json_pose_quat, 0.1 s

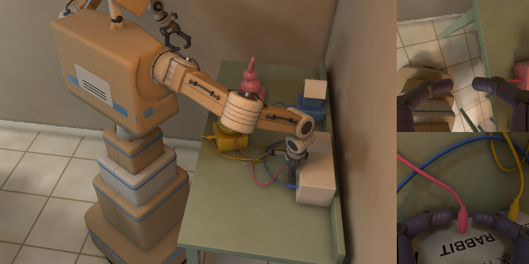R 197 -620 22, 29 18 -94, 80 49 34, 23, tips 0 -20 130, 0 19 130. L 385 57 150, 32 -31 -89, 30 -86 41, 22, tips 0 19 131, 0 -19 130. Base. Camera -682 -994 1056, 54 49 -68, 66 -75 -2
{"right": {"position": [0.197, -0.620, 0.022], "rotation": [0.084, 0.483, 0.858, 0.154], "gripper": 0.023, "thumb": [0.000, -0.020, 0.130], "index": [0.000, 0.019, 0.130]}, "left": {"position": [0.385, 0.057, 0.150], "rotation": [0.188, 0.956, 0.182, 0.132], "gripper": 0.022, "thumb": [0.000, 0.019, 0.131], "index": [0.000, -0.019, 0.130]}, "base": [0.000, 0.000, 0.000]}

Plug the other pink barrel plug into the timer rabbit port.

{"right": {"position": [0.193, -0.621, 0.036], "rotation": [0.084, 0.483, 0.858, 0.150], "thumb": [0.000, -0.020, 0.129]}, "left": {"index": [0.000, -0.020, 0.131]}}
